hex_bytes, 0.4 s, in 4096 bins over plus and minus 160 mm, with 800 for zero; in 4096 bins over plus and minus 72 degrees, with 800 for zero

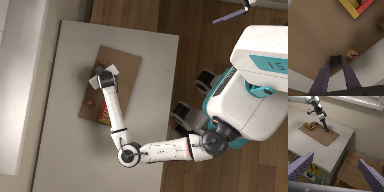R 296 1020 476, -80 57 -19, -24 -1 97, 128. L -182 1257 243, -21 93 30, -81 0 -58, 33. Camera 1302, 2 99 10, 100 -2 0

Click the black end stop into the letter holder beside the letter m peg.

8008008008008008000007D07FB786802804801FF2
